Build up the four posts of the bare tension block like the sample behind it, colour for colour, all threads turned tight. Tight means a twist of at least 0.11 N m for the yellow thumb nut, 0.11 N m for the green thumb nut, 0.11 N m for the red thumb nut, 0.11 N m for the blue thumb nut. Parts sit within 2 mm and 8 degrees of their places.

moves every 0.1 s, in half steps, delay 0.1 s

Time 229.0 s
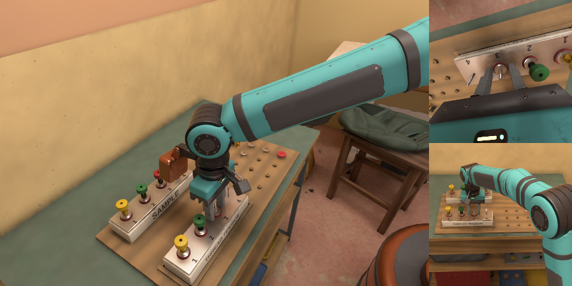C537 R498626348500600500445500417037

R504424506
R509416519
R519434547
R529456578
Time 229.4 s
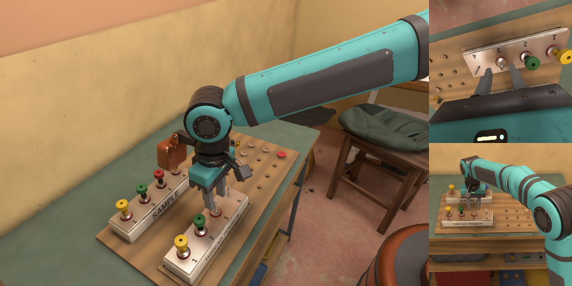C537 R498615349500600500445500417037

R540480609
R546494625
R550506633
R549514634
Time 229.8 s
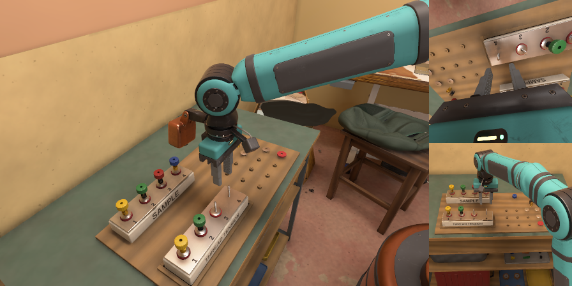C537 R504612365500600500445500417037

R547526634
R548534632
R548540630
R548540630502500501500
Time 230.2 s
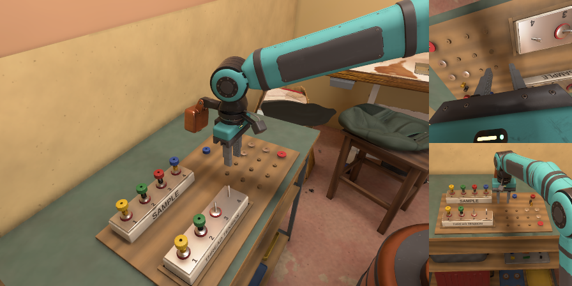C537 R511616386500600499445500417037

R546540626
R545540622
R539540606
R533540586
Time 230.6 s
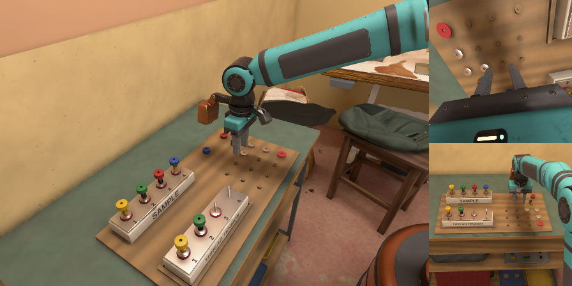C537 R518623406500600500445500417037

R521540557
R513536532
R507524514
hold
